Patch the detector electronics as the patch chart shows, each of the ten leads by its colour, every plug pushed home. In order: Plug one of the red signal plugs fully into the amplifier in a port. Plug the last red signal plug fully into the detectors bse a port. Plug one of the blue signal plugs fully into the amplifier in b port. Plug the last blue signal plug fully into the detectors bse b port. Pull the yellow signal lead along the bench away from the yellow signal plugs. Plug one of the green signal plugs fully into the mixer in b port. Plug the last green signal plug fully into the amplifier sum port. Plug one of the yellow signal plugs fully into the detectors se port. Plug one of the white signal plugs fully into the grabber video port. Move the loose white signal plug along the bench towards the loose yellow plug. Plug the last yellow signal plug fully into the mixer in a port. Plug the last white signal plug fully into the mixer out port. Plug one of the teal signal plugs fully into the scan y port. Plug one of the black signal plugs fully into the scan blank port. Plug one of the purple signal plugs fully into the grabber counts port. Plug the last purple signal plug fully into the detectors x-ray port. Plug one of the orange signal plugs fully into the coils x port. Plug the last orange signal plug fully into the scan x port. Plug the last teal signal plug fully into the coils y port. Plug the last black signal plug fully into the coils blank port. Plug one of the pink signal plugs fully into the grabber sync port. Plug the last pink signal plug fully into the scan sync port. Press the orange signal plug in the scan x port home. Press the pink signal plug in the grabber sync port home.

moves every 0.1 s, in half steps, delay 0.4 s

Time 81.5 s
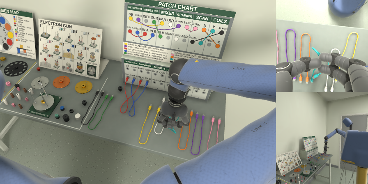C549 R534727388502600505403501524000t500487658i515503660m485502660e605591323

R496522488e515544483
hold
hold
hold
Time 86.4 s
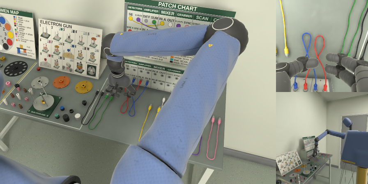C549 R470725443504599514404500528014t500481658i515517660m485517660e552595382

hold
hold
hold
R492518490505502508500
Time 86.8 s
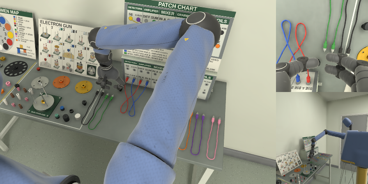C549 R459725454505599515404501529014t500481658i515517660m485517660e540595389

R487540480506506513500
R489564476506508518500
R490576482507506519500e547572485
R494572487506504513500
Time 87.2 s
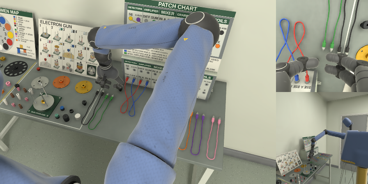C549 R459725454505599516404500529014t500481658i515517660m485517660e540596389

R496554495
R496538500
R497530498
R498516496
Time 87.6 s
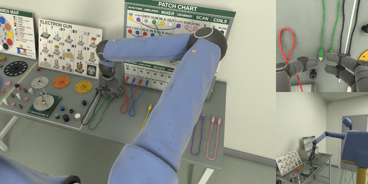C549 R457740450494598521407487533014t500481658i515517660m485517660e549610386

hold
R498498499
hold
hold
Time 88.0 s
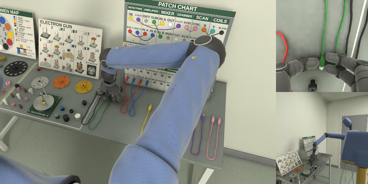C549 R457747450493598521407486533014t500481658i515517660m485517660e549614387

Rt500505500i500495500m500495500
hold
Rt500505500i500495500m500495500
Rt500499500i500495500m500501500
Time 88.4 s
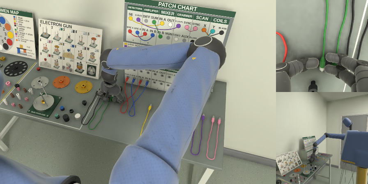C549 R457747450493597521407486533014t500481658i515517660m485517660e550615387

Rt500499500i500499500m500499500
Rt500502499i500498499m500497499
Rt500503498i500498498
Rt500504498m500496498
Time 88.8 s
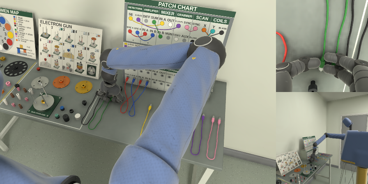C549 R457747450493597521407486533006t500485659i515513661m485514661e550615387

Rt500504498i500497498
Rm500495498
Rt500505498
hold
